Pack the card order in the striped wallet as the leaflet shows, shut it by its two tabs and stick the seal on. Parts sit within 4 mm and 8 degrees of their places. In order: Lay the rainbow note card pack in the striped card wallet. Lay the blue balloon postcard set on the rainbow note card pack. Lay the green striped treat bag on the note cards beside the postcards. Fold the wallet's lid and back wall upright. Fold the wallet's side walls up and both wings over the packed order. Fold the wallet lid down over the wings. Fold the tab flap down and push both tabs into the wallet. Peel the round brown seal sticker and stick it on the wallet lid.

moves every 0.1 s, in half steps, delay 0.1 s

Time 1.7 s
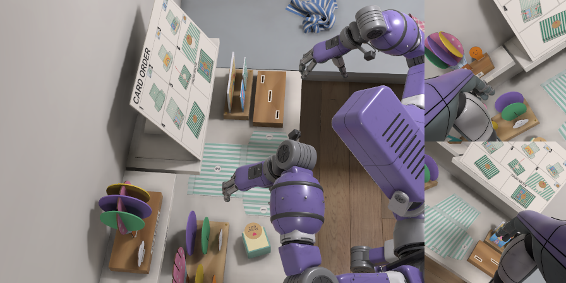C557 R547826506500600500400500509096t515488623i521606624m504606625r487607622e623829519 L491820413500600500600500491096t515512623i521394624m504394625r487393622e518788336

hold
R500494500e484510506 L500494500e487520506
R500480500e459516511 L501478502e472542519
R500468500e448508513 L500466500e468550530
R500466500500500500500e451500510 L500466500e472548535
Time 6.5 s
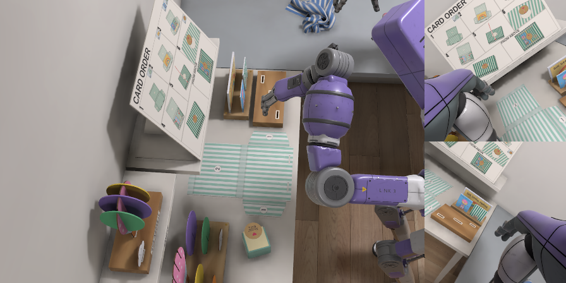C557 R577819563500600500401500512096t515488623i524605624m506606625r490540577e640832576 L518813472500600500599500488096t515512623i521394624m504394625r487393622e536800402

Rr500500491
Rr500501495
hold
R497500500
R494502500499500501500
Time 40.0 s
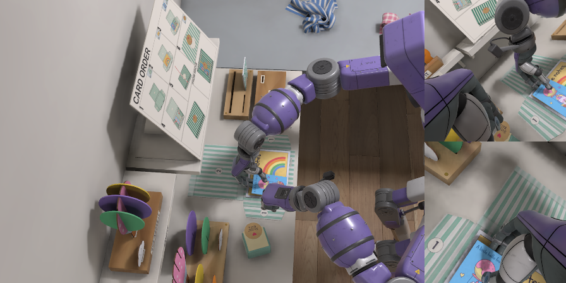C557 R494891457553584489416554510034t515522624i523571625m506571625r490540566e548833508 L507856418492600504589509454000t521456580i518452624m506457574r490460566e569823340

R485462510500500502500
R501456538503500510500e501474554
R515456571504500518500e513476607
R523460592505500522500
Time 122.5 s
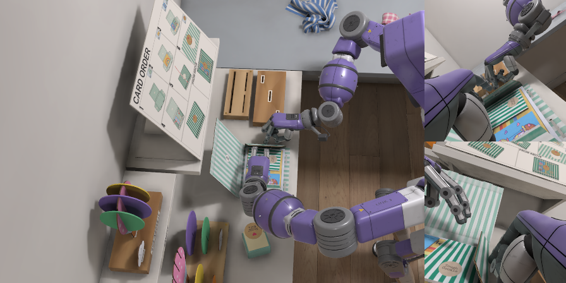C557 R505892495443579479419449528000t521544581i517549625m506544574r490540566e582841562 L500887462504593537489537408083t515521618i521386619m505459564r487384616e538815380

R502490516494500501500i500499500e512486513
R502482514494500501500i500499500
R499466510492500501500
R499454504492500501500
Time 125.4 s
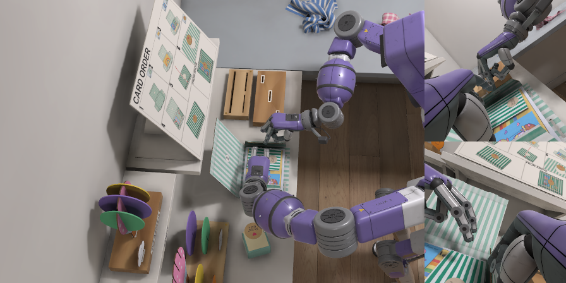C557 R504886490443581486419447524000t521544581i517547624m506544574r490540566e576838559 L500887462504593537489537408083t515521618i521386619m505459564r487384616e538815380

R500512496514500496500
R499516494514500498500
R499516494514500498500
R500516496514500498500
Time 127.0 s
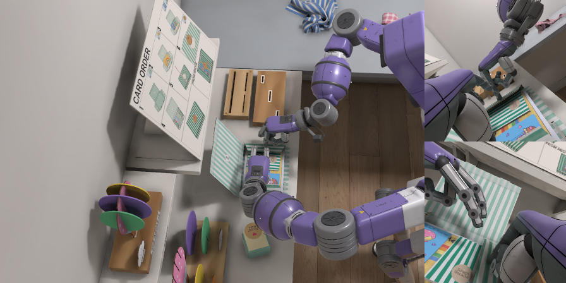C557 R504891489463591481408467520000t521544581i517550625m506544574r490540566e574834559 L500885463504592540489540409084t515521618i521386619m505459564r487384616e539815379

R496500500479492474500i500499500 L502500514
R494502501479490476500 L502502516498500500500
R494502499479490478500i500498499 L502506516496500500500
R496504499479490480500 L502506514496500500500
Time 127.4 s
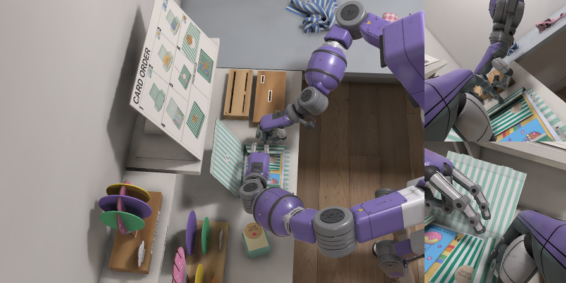C557 R503891488481592465402486517000t521544581i517549625m506544574r490540566e576830562 L500885466504592538489539408084t515521618i521386619m505459564r487384616e538815381

R496504499479490480500i500498499 L501506510
R496504499484492482500i500499500 L501506508498500500500
R498502498491496489500i500499500e494482497 L501504506
Ri500499500
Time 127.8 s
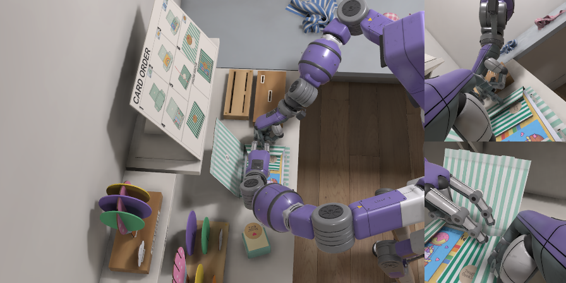C557 R503892488494588454401500512000t521544581i517547624m506544574r490540566e576826562 L500886467504593537489537408084t515521618i521386619m505459564r487384616e537815383

Ri500501500
Ri500501500
R500500500
R502496502505502507500 L500498500
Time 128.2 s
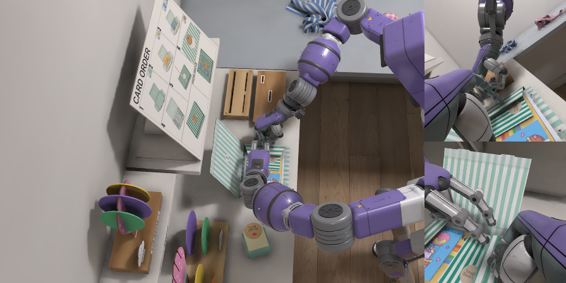C557 R503892488494588454401500512000t521543581i518545624m506544574r490540566e576825562 L500886468504593537489537408084t515521618i521386619m505459564r487384616e537815383

R502490504510506517500 L500492498498500500500
R505486505513510521500 L500490496494500501500
R505484507513512523500 L499488494490500501500
R505484511513512525500 L499490488488500501500
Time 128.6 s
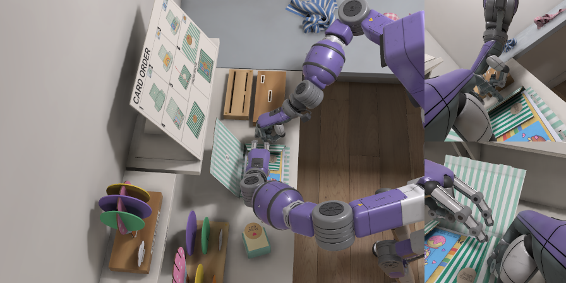C557 R503889489482590461402488517000t521543581i518545623m506544574r490540566e578828563 L500885467504594534489534407084t515521618i521386619m505459564r487384616e537813383

R506486515515512526500i500502501 L498490484488500501500
R508488517517510526500 L498494482486500500500
R508488517517510524500 L497496478486500502500e502480500
R506490519515510524500i499502501e506512501 L497498476486500502500e503486496
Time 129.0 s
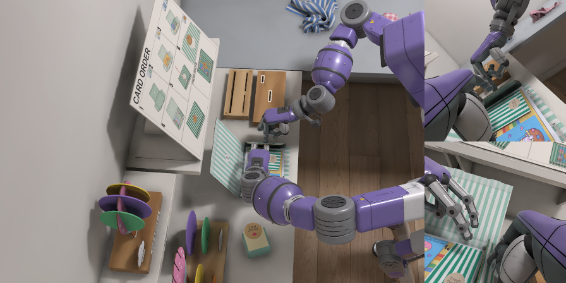C557 R504886493460588475409465522000t521543581i518547624m506544574r490540566e581833564 L500883462503597523489523403084t515521618i521386619m505459564r487384616e538806384

R506492519513508525500e508512503 L497500476486500502500e503486496
R506494517511506523500 L497500478486500502500e502486500
R506496513511506521500 L499500478486500502500e502486500
R503492506508504517500 L498496486488500501500e502484504
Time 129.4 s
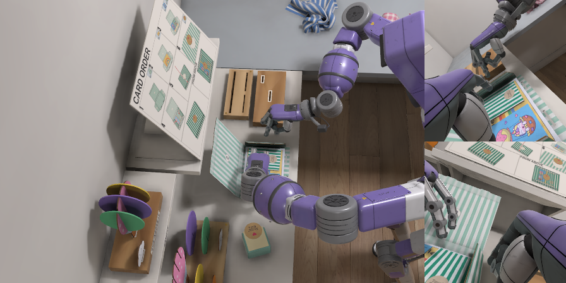C557 R505884497445582484417449523000t521544581i517547624m506544574r490540566e582835565 L499883457501599515489515402084t515521618i521386619m505459564r487384616e539803383

R502492498503502512500 L499494494490500501500e501484508
R500492498501502506500 Le501490506
L500498500498500500500
L500502500
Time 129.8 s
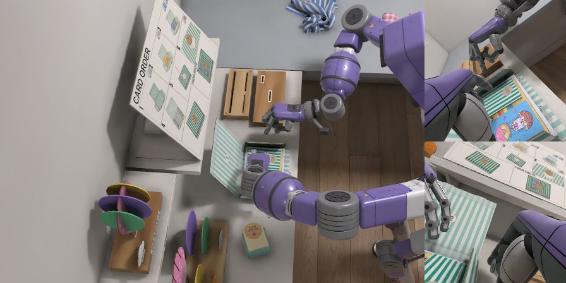C557 R505882497439578487421443523000t521544581i517547624m506544574r490540566e582837564 L499882456501600509489509401084t515521618i521386619m505459564r487384616e539800384

hold
R502500498 L500500502
R507502489502500500500 L501496508
R511502476504500500500 L502494516e499502504
R508502467504500500500 L503496524498500500500e495506511
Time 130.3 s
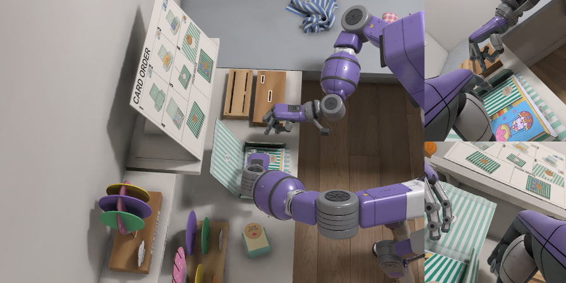C557 R505882496439579488421443523000t521544581i517547624m506544574r490540566e582838564 L499882457501600509489509401084t515521618i521386619m505459564r487384616e539800385

R500504464504500500500 L503502526496500500500e494508515
R496508470 L501504524496500500500e494510515
R497510478502500500500 L500506518496500500500e496508513
R499512488502500500500 L501512510496500500500
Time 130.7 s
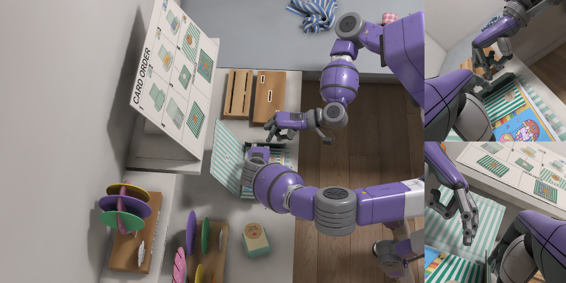C557 R506883490440579490421442522000t521544581i517547624m506544574r490540566e577840559 L499882462500600507489507401084t515521618i521386619m505459564r487384616e538802387

R500510498504500500500 L500512504496500500500
R501510506504500500500 L502514500
R501514510504500498500 L500514500498500500500
R501514512506500497500 L500516500498500500500
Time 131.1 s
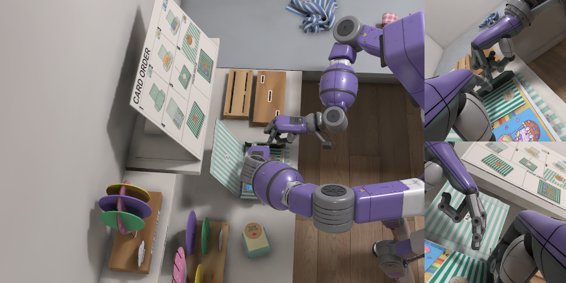C557 R506885488440579492421442520000t521544581i517547624m506544574r490540566e575842557 L500884463500600504489504401084t515521618i521386619m505459564r487384616e537803389

R501514512 L500518500496500500500
R501510508504500500500 Le498512498
hold
hold
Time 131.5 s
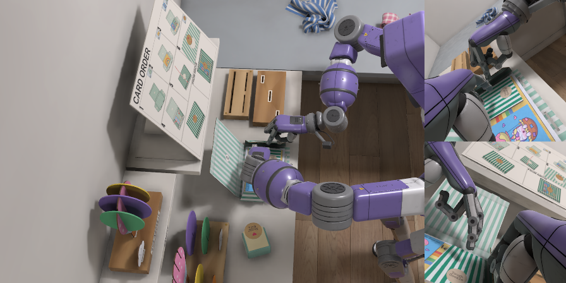C557 R506887490440580494421442518000t521544581i517548624m506544574r490540566e576842558 L500886463500600501488501401084t515521618i521386619m505459564r487384616e537804391

hold
R500506504 L500510500500500500500
R500510504504500500500i500501500 L500516502498500500500
R499512504508502497500 L500518504498500500500
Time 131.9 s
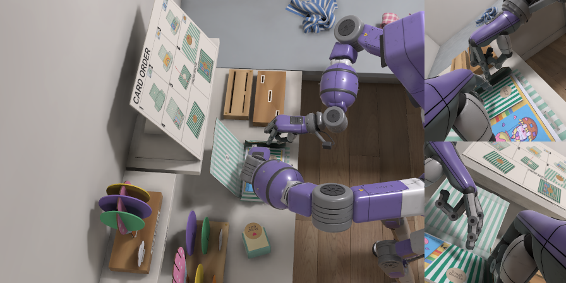C557 R506887490440580494421442518000t521544581i517548625m506544574r490540566e576842558 L500887463500600500488500401084t515521618i521386619m505459564r487384616e537804391

R498510502508502497500i500501500 L501518506498500500500
R500508500508500499500i499503501 L501518506496500500500e495512509
R500510500506500499500i499503501 L501518506494500501500e494512513
R500510500506500497500 L501516508494500499500e496508515
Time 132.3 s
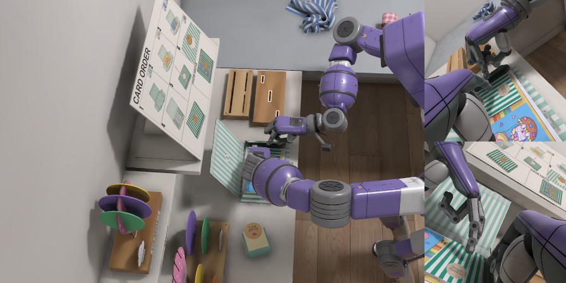C557 R506888491440580499421441515000t521544581i517548624m506544574r490540566e575842557 L500890464499600497489497401084t515521618i521386619m505459564r487384616e536805393

R498508500i500501500 L501512506496500499500e497504512
R498504500502500500500 L500508502e499504504
R498504502i500500499 Le500504498
Ri499502501
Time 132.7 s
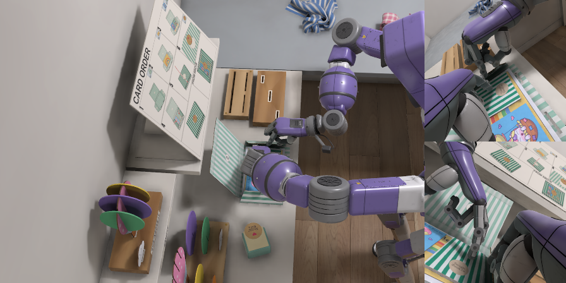C557 R506889490441581501420441513000t521544581i517548624m506544574r490540566e575843556 L500891465499600493488493401084t515521618i521386619m505459564r487384616e535805397

hold
hold
R500500502494500499500i500501500e502492504 L500496498508500499500
R498496502485500496500 L500486496516500498500
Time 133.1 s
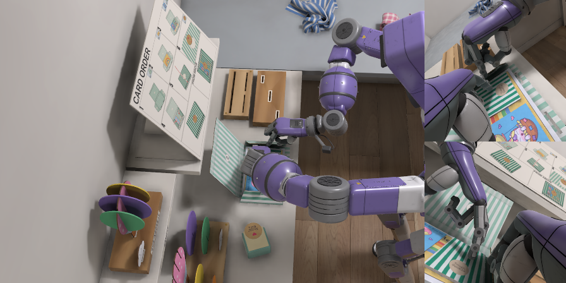C557 R506889490441581501420441513000t521544581i517548625m506544574r490540566e575843556 L500891465499600493488493401084t514521618i521386619m505459564r487384616e535805397

R498492502481500490500i500501500 L500480496522500497500
R498490500480498486500i499503501 L500480498524500497500
R496488500478496483500 L500476498526500497500
R496488500479494480500 L500476496526500497500
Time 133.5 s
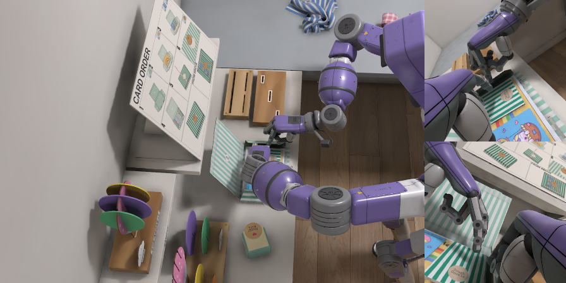C557 R506888490446583490417448520000t521544581i517547624m506544574r490540566e576840559 L500887466501600506488506401084t515521618i521386619m505459564r487384616e536808389

R494488503481494480500i500501500 L497476494524500497500
R493488505481492480500 L499478492524500497500
R489490511483492480500i500499500 L499482490522500497500
R490492513486492482500e510468515 L499486488518500498500
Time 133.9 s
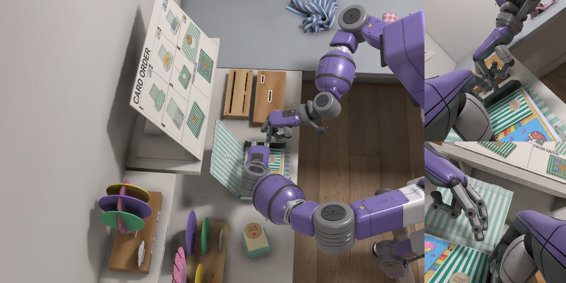C557 R505885490461588474408467522000t521544581i517546624m506544574r490540566e580833564 L500882465503597526489526404084t515521618i521386619m505459564r487384616e539815379

R493496509491496489500 L499492492510500499500
hold
hold
hold
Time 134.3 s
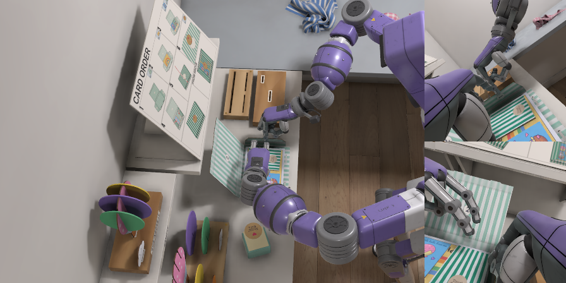C557 R504884491468589468406474522000t521544581i517548625m506544574r490540566e581831565 L500880464504595532489532406084t515521618i521386619m505459564r487384616e539817377

hold
R499494504498498496500 L499492494504500500500
R495488509495496493500 L499486488508500499500
R494490517495496491500 L498486480510500499500
